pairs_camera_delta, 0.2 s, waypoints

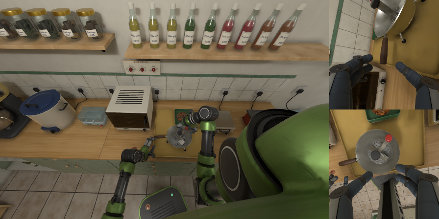R 138 132 769, -1 53 85, 99 11 -6, 46, tips 0 -32 145, 12 31 147, -12 31 147. L -77 236 844, 45 -34 83, 3 93 36, 47, tips 0 33 145, 12 -31 146, -12 -31 146. Base. Camera 1824, 0 -62 -78

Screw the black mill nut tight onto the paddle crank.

done
